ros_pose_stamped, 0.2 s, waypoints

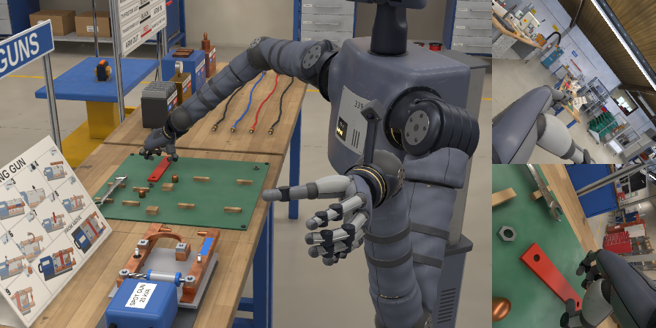R 373 -771 29, -24 -40 -88, 86 -50 0, 27, tips 16 18 106, 17 75 108, 6 44 74, -10 40 66, -21 39 59. L 462 489 501, 100 7 4, 8 -99 -11, 96, tips 15 12 123, 21 -106 124, 4 -106 125, -13 -107 122, -28 -104 102. Base. Camera 737 1124 872, -30 -86 -41, -95 33 -1
right_pose: {position: {x: 0.3732, y: -0.7712, z: 0.0289}, orientation: {x: 0.841, y: 0.484, z: -0.211, w: 0.118}}
right_gripper: {position: 0.0268}
right_thumb: {thumb_x: 0.0161, thumb_y: 0.0177, thumb_z: 0.1063}
right_index: {index_x: 0.0165, index_y: 0.0755, index_z: 0.1077}
right_middle: {middle_x: 0.0062, middle_y: 0.0436, middle_z: 0.0744}
right_ring: {ring_x: -0.0097, ring_y: 0.0402, ring_z: 0.0659}
right_little: {little_x: -0.0212, little_y: 0.0390, little_z: 0.0594}
left_pose: {position: {x: 0.4616, y: 0.4886, z: 0.5010}, orientation: {x: -0.694, y: 0.011, z: -0.717, w: 0.066}}
left_gripper: {position: 0.0960}
left_thumb: {thumb_x: 0.0150, thumb_y: 0.0120, thumb_z: 0.1231}
left_index: {index_x: 0.0211, index_y: -0.1056, index_z: 0.1242}
left_middle: {middle_x: 0.0040, middle_y: -0.1062, middle_z: 0.1253}
left_ring: {ring_x: -0.0126, ring_y: -0.1069, ring_z: 0.1215}
left_little: {little_x: -0.0282, little_y: -0.1044, little_z: 0.1022}
base: {forward: 0.0000, left: 0.0000, turn_left: 0.000}

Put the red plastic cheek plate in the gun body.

right_pose: {position: {x: 0.3706, y: -0.7755, z: 0.0147}, orientation: {x: 0.841, y: 0.483, z: -0.208, w: 0.122}}
right_thumb: {thumb_x: 0.0161, thumb_y: 0.0175, thumb_z: 0.1063}
right_index: {index_x: 0.0165, index_y: 0.0756, index_z: 0.1077}
right_middle: {middle_x: 0.0062, middle_y: 0.0436, middle_z: 0.0746}
right_ring: {ring_x: -0.0098, ring_y: 0.0402, ring_z: 0.0659}
right_little: {little_x: -0.0212, little_y: 0.0390, little_z: 0.0591}
left_pose: {position: {x: 0.4618, y: 0.4888, z: 0.5008}, orientation: {x: -0.694, y: 0.011, z: -0.717, w: 0.066}}
base: {forward: 0.0001, left: -0.0001, turn_left: 0.000}
